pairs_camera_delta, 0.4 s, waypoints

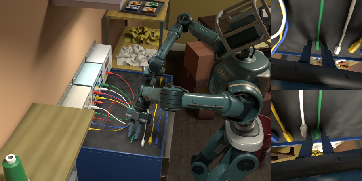R 83 -74 1965, -12 33 94, -99 7 -15, 21. L -13 207 1563, -28 96 4, 89 28 -35, 23. Base. Camera 1082, 3 -82 -57

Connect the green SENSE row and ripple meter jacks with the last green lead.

R: position x=+1 y=+1 z=+2 grip=-21 | L: position x=+0 y=+0 z=+0 grip=-23 | base forward=+0 left=+0 turn_left=+0.0
